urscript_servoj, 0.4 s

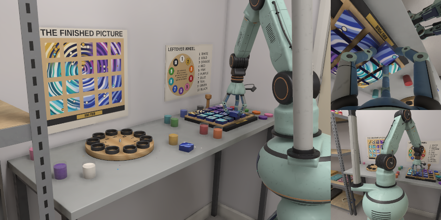R joints 44 20 121 10 34 -151, 276 -284 926, 0 1 -100, -14 99 1, 49, tips 0 -32 146, 28 16 146, -28 16 146. Torso joints 279. Base. Camera -167 1119 1297, 50 -83 -25, -85 -52 2
servoj([0.7765, 0.3505, 2.1182, 0.1788, 0.5970, -2.6327])
rq_move(168)
set_thumb([0.000, -0.032, 0.146])
set_index([0.028, 0.016, 0.146])
set_middle([-0.028, 0.016, 0.146])
set_torso([0.279])
set_base([0.000, 0.000, 0.0000])

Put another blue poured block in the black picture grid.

servoj([0.8904, 0.5587, 1.7407, 0.1560, 0.7708, -2.6370])
rq_move(194)
set_thumb([0.000, -0.028, 0.145])
set_index([0.021, 0.012, 0.144])
set_middle([-0.022, 0.013, 0.144])
